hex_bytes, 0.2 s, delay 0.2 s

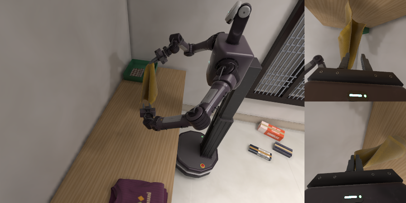R 3 648 1073, -81 57 -11, 57 82 8, 3. L -24 862 828, -11 21 97, -99 0 -11, 35. Base. Camera 1145, 2 70 71, 100 -2 0

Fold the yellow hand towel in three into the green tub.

800800800800800800FFF800800800800800800AE7800800800
